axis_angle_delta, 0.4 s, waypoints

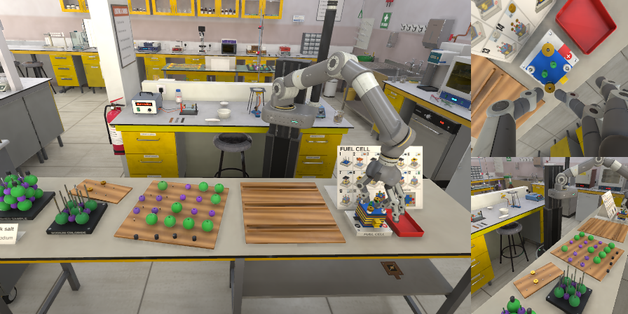R 566 490 151, 0 1 -100, 43 90 1, 20, tips 0 -23 175, 30 94 176, 0 20 177, -30 96 176. Base. Camera 1501 280 775, -81 -32 -49, -38 92 3

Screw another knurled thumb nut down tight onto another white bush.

position: -0.1 0.2 0.8; rotation: -0.88 0.48 0.03 0.5; gripper: 3.2; thumb: 0.0 -0.5 0.1; index: 0.0 2.5 -1.4; middle: 0.0 0.6 0.0; ring: 0.0 2.4 -1.5
